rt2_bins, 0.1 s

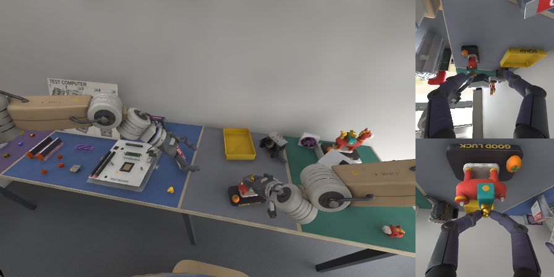R 442 -92 129, 66 25 -70, -31 95 5, 11, tips 0 -12 145, 0 16 146. L 442 126 201, 21 -63 -74, 95 31 1, 72, tips 0 45 146, 0 -44 147. Base. Camera 96 16 659, 69 13 -71, 18 -98 0

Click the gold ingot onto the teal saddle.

0 128 128 127 128 128 128 255 128 128 128 128 128 128 128 128 128 128 128 128 109 128 128 128 128 128 128 128 128 128
